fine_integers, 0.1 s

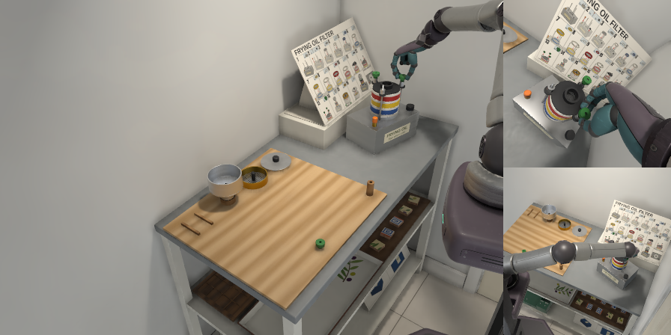R 355 -614 1112, -1 1 -100, 94 -34 -1, 19, tips 14 30 124, 24 63 125, 6 64 125, -10 40 63, -21 39 57. Base. Camera 198 854 1769, 39 -71 -59, -90 -42 -8
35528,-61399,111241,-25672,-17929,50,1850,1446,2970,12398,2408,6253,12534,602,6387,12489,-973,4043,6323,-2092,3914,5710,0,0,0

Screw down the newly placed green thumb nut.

35400,-61356,111171,-29641,-10310,37,350,1750,4594,11917,2186,5275,12251,620,5490,12197,-973,4043,6023,-2037,4014,5493,6,6,1
